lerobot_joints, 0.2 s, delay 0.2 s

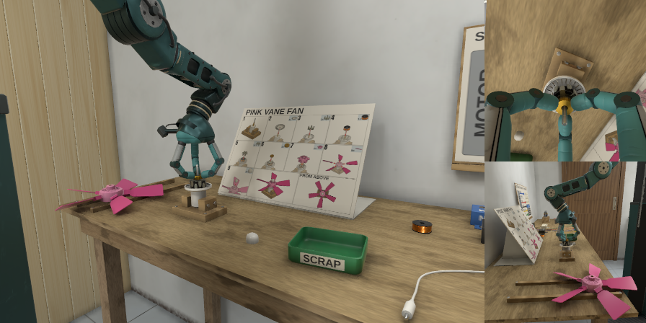R joints 35 38 35 11 -111 16, 429 -221 872, 1 0 -100, 64 -77 1, 20, tips 0 -19 134, 15 9 135, -16 9 135. Torso joints 826. Base. Camera -331 -291 1035, 99 -5 -16, -6 -100 -3
{"j1.pos": 35.0, "j2.pos": 38.1, "j3.pos": 35.1, "j4.pos": 10.6, "j5.pos": -111.3, "j6.pos": 15.6, "grip.pos": 13, "thumb_x.pos": 0.0, "thumb_y.pos": -18.9, "thumb_z.pos": 134.4, "index_x.pos": 15.1, "index_y.pos": 8.7, "index_z.pos": 134.9, "middle_x.pos": -15.8, "middle_y.pos": 9.1, "middle_z.pos": 134.8, "t1.pos": 825.6, "forward.pos": 0.0, "left.pos": 0.0, "turn_left.pos": 0.0}

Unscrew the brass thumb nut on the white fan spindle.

{"j1.pos": 27.2, "j2.pos": 34.5, "j3.pos": 41.9, "j4.pos": -21.5, "j5.pos": -110.2, "j6.pos": -34.0, "grip.pos": 3, "thumb_x.pos": 0.0, "thumb_y.pos": -8.9, "thumb_z.pos": 128.5, "index_x.pos": 1.1, "index_y.pos": 0.7, "index_z.pos": 123.9, "middle_x.pos": -1.8, "middle_y.pos": 1.1, "middle_z.pos": 123.8, "t1.pos": 825.6, "forward.pos": -0.1, "left.pos": 0.0, "turn_left.pos": 0.0}
